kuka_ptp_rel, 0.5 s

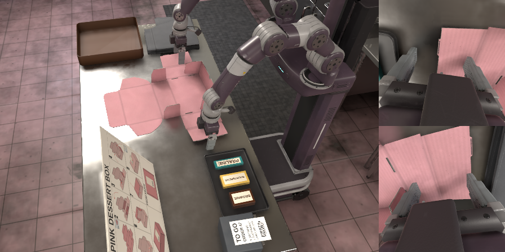R joints 11 45 16 84 9 33 -19, 519 -262 47, 6 7 -100, 1 -100 -7, 94. L joints 8 40 31 75 7 31 -15, 514 240 20, 5 -6 -100, -1 -100 6, 94. Torso joints 767. Base. Camera 790 1062 1086, -16 -63 -76, -97 23 1

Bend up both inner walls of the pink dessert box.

R: PTP_REL {A1 1.36, A2 4.22, A3 -0.96, A4 -4.42, A5 -1.46, A6 1.36, A7 -2.98}
L: PTP_REL {A1 -2.28, A2 -2.63, A3 1.65, A4 3.28, A5 0.12, A6 -2.58, A7 4.40}
